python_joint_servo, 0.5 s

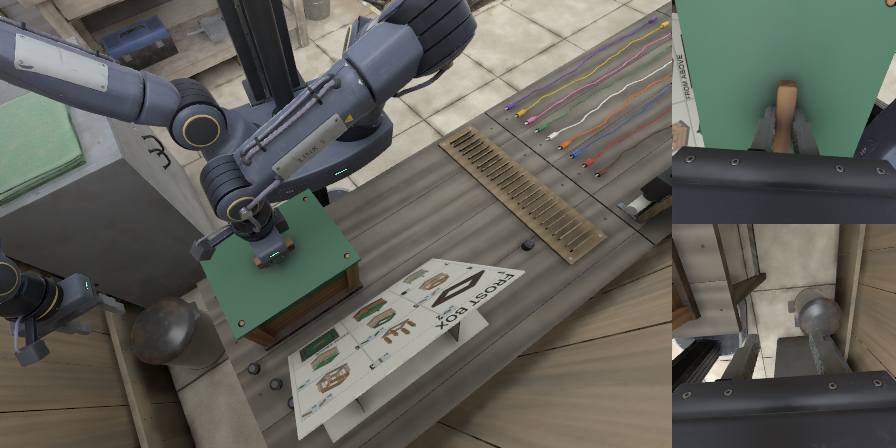R joints 80 21 48 100 -39 59 -26, 340 -500 200, 0 0 -100, 17 -99 0, 56. L joints -26 59 40 86 -48 70 2, 361 -155 212, 0 -1 -100, -98 -17 1, 17. Torso joints 582. Base. Camera 646 -93 777, -46 11 -88, 39 92 -9
right.servo_j([1.390, 0.375, 0.844, 1.749, -0.673, 1.024, -0.455])
right.gripper.move(0.056)
left.servo_j([-0.455, 1.035, 0.690, 1.508, -0.835, 1.227, 0.043])
left.gripper.move(0.017)
torso.move(0.582)
base.move(0.000, 0.000, 0.000)

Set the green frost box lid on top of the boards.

left.servo_j([-0.454, 1.056, 0.671, 1.522, -0.852, 1.193, 0.053])
left.gripper.move(0.000)
